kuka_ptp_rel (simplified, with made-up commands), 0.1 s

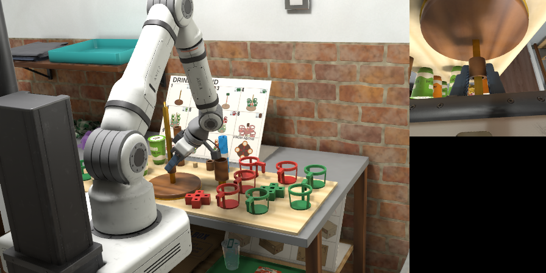R joints -6 41 118 66 46 -150, 494 196 88, -10 65 -75, -99 -15 0, 27. Torso joints 538. Camera -749 -794 714, 78 54 -32, 54 -84 -8

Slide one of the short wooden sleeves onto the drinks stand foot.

PTP_REL {A1 0.00, A2 1.28, A3 -0.33, A4 0.86, A5 -0.35, A6 -1.23}
GRIP(21.6)
